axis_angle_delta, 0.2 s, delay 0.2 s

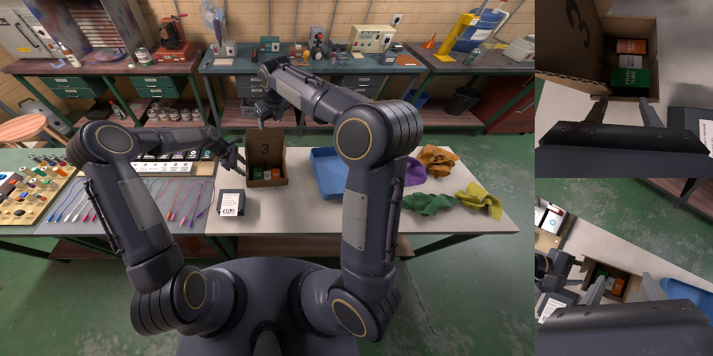R 609 -11 266, 34 5 -94, 50 -86 13, 66. L 550 104 69, 4 -52 -85, -100 -4 -2, 55. Base. Head 0 54. Camera 43 0 690, 59 0 -81, 0 -100 0

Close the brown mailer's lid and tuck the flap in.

right position: 4.6 0.9 0.1; rotation: -0.41 0.37 0.83 14.6; gripper: 10.8
left position: -0.3 0.2 -1.7; rotation: 0.75 0.65 0.11 2.0; gripper: 5.6
base: 0.0 0.0 0.0
head: -0.1 0.1
